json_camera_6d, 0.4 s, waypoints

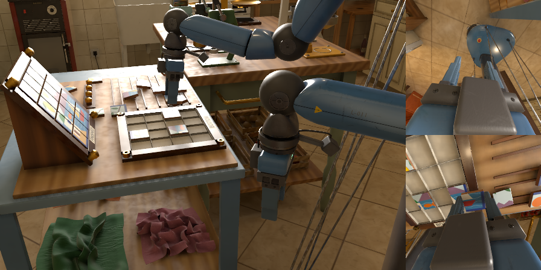R -98 -119 1197, -11 89 44, -21 -45 87, 49. L 134 129 744, 2 89 46, 36 -43 83, 56. Base. Camera 1399, -1 -89 -46
{"right": {"position": [-0.098, -0.119, 1.197], "rotation": [-0.972, -0.001, -0.234, -0.208, -0.455, 0.866], "gripper": 0.049}, "left": {"position": [0.134, 0.129, 0.744], "rotation": [-0.931, -0.153, 0.331, 0.364, -0.431, 0.825], "gripper": 0.056}, "base": [0.000, 0.000, 0.000]}

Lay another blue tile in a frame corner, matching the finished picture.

{"right": {"position": [-0.048, -0.095, 1.180], "rotation": [-0.971, 0.118, -0.208, -0.239, -0.450, 0.861], "gripper": 0.046}, "left": {"position": [0.134, 0.129, 0.744], "rotation": [-0.931, -0.154, 0.330, 0.364, -0.431, 0.826], "gripper": 0.056}, "base": [0.000, 0.000, 0.000]}
